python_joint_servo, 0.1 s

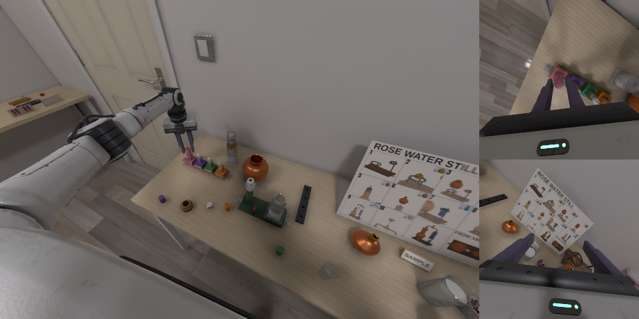R joints -26 34 76 132 -100 87 -43, 336 -514 1056, 83 1 -55, 28 -87 41, 128. L joints 71 35 -63 32 68 -86 -154, 599 449 828, 0 0 -100, 52 -86 0, 31. Torso joints 371. Base. Head 20 46. Camera 146 27 1341, 66 23 -72, 33 -94 0
right.servo_j([-0.447, 0.586, 1.328, 2.303, -1.754, 1.527, -0.754])
right.gripper.move(0.128)
left.servo_j([1.243, 0.602, -1.096, 0.560, 1.187, -1.494, -2.691])
left.gripper.move(0.031)
torso.move(0.371)
base.move(0.000, 0.000, 0.000)
head.move(0.341, 0.797)

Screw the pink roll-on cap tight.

left.servo_j([1.242, 0.601, -1.088, 0.556, 1.181, -1.495, -2.608])
